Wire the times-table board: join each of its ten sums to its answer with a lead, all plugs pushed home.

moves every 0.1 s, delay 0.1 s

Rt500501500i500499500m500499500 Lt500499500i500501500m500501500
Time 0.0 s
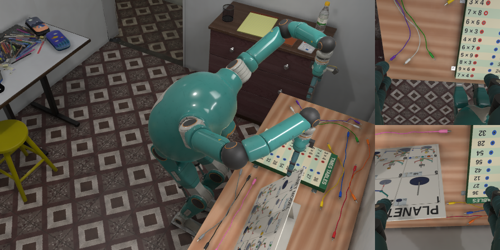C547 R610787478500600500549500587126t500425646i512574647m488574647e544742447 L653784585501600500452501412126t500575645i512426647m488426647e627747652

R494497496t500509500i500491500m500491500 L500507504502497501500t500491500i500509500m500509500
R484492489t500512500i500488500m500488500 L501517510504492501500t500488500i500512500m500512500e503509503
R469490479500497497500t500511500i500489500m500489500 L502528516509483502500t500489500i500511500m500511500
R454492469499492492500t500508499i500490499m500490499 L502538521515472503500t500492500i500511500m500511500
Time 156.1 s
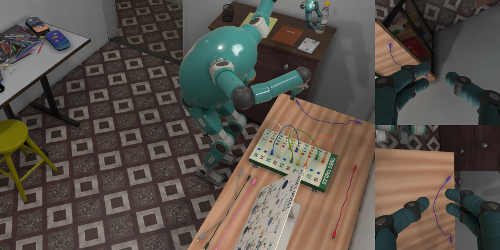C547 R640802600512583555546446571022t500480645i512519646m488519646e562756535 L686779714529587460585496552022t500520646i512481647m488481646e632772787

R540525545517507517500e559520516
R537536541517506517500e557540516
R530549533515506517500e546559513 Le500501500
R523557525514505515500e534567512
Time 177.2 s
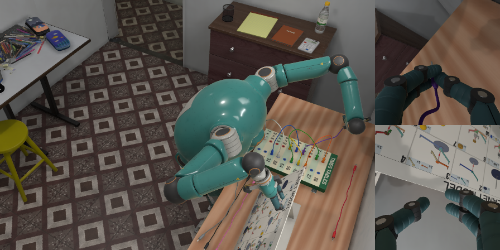C547 R584780426550586497499504600021t500480645i512518646m488519647e495773433 L705828568527566570527565429000t500504643i512498645m488486648e676755593

L473487457496517534500t500485491i500510494m500520491e493491475
L473491457494517533500t500490495i500506497m500515494e495498475
L473495458493518532500t500495498i500502499m500511496e495501475
L473497457491519532500e496505475
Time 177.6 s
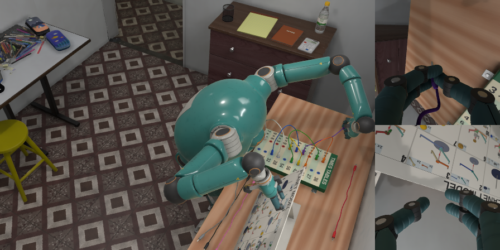C547 R584780426550586497499504600021t500480645i512518646m488519647e495773433 L692821550506578562476561425000t500504643i512498644m488486647e673750583

L473498456489519531500
L472501457489519530500t500493496i500504498m500512495
L472504456488519528500
L471506454486519526500t500494497i500503498
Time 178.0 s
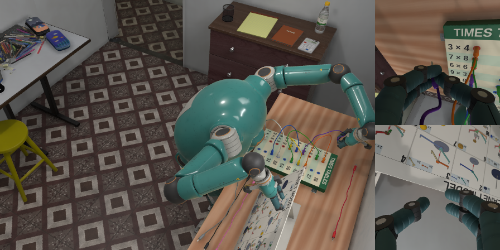C547 R584780426550586497499504600021t500480645i512518646m488519647e495773433 L679821530484584552432528432000t500505643i512498644m488486648e672755572

L470511453485518524500t500493497i500504498m500513495
L469518456487515521500t500494498i500503499m500512496e491526469
L468530473492509513500t500491496i500505498m500514495e494520481
L468538492496504506500t500492496i500504498m500513495e502516498
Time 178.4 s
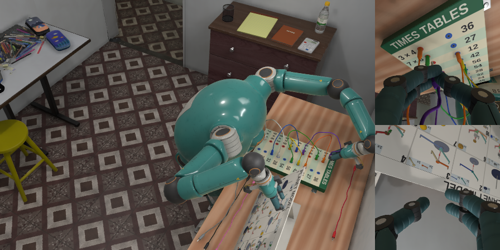C547 R584780426550587497499504600021t500480645i512518646m488519647e495773433 L665826510465584541413487452000t500505643i512498644m488486647e669767558

L475528506t500491496i500505498e507509510
L483515513t500489494i500506496m500515493
L492505509t500487493i500508496m500517493
Lt500492496i500504498m500513495
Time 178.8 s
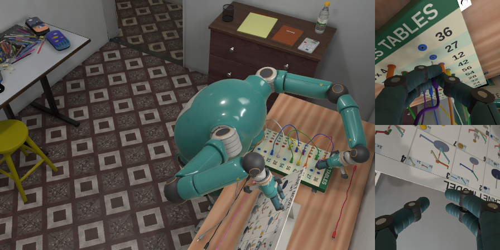C547 R584779426550586497499504600021t500480645i512518646m488519647e495773433 L654837510462583540412481456000t500504643i512498644m488486648e671771560

Lt500494497i500502499m500511495
hold
L500500500
L499503499
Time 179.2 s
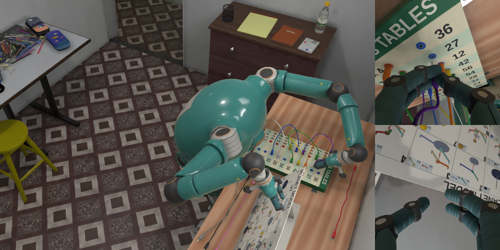C547 R584780426550586497499504600021t500480645i512518646m488519647e495773433 L653838511462583540412481456000t500505643i512498644m488486647e671771561

L498507499501500500500
L498508499
L499507500501500500500
L499506502
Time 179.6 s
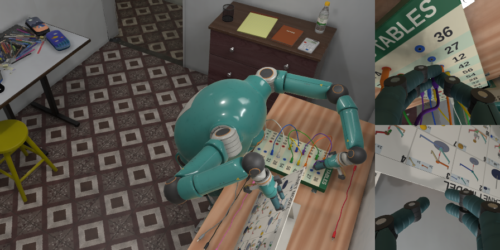C547 R584780426550586497499504600021t500480645i512518646m488519647e495773433 L652840511462583541412481455000t500505643i512498644m488486647e671772560

L498506503
L499505502
L500505500
hold
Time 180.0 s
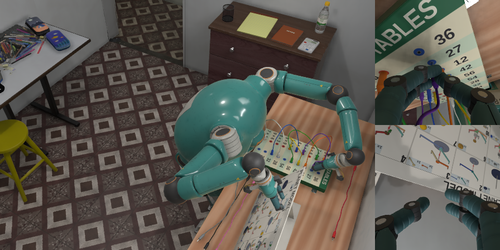C547 R584780426550586497499504600021t500480645i512518646m488519647e495773433 L652843511462583541412481455000t500505643i512498644m488486647e671774560

hold
hold
L500504500
L500508500500500499500
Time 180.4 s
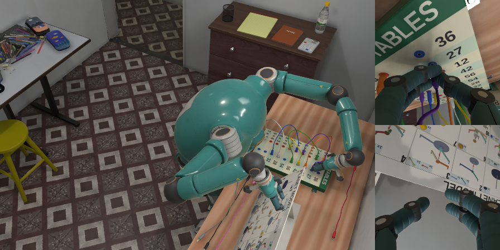C547 R584780426550586497499504600021t500480645i512518646m488519647e495773433 L652843511462583541412482455000t500505643i512498644m488486647e671774560

L500512501t500492496i500504498m500513495
L499513502t500490495i500506497m500515494
L500513502t500488494i500508496m500516494
L500510501t500486492i500509495m500517493
